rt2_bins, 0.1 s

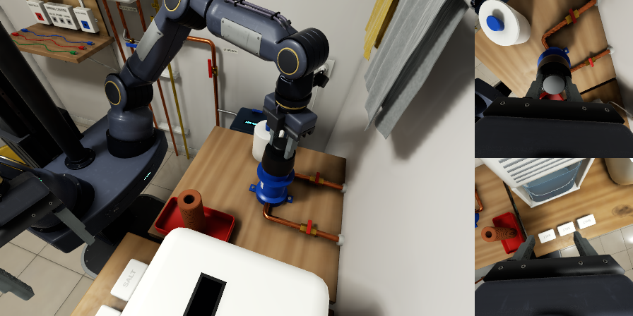R 365 -253 258, 39 -7 -92, -17 -99 0, 79. L 570 158 205, 0 0 -100, 86 -51 0, 43. Camera 641 -250 615, -27 60 -75, 90 43 2

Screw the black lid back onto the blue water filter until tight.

0 128 128 128 128 128 128 72 127 128 128 128 128 88 185
